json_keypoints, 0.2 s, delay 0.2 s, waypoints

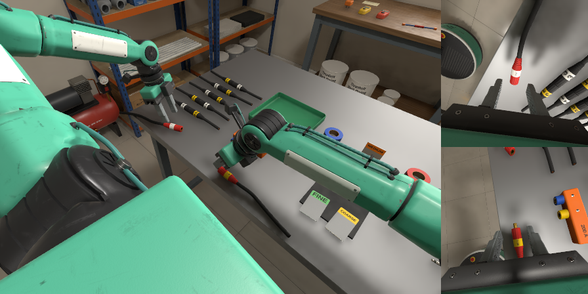R 397 389 934, -4 52 -86, 100 6 -1, 46. L 387 661 930, 12 -23 -97, 88 47 0, 46. Camera 106 67 1450, 44 52 -73, 76 -65 0
{"right": {"points": [401.8, 327.1, 1037.1, 363.6, 387.1, 934.9, 429.6, 391.0, 933.9]}, "left": {"points": [372.7, 688.4, 1046.1, 415.9, 676.7, 930.0, 357.9, 645.7, 930.2]}}

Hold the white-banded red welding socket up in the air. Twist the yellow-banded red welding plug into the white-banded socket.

{"right": {"points": [402.3, 327.4, 1030.4, 364.2, 387.8, 928.4, 430.2, 392.2, 927.8]}, "left": {"points": [371.8, 687.7, 1040.1, 415.4, 676.5, 924.1, 357.5, 645.1, 924.1]}}
